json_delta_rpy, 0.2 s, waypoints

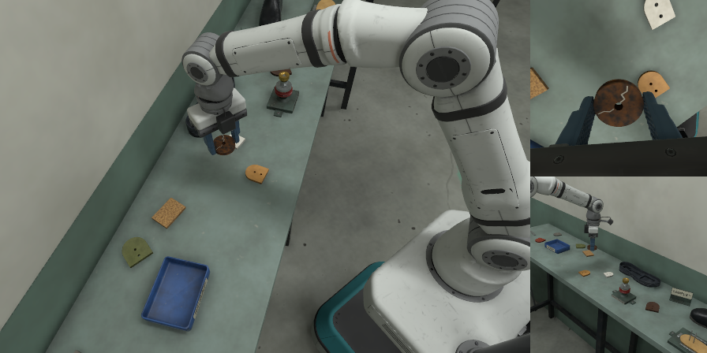R 570 284 135, -1 -1 -100, -7 -100 1, 51. Camera 105 509 736, 46 -33 -82, -60 -80 -1

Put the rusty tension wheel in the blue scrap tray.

{"arm": {"position": {"x": -36.7, "y": 47.1, "z": 1.5}, "rotation": {"roll": 0.3, "pitch": -0.2, "yaw": 8.5}, "grip": 0.42}}
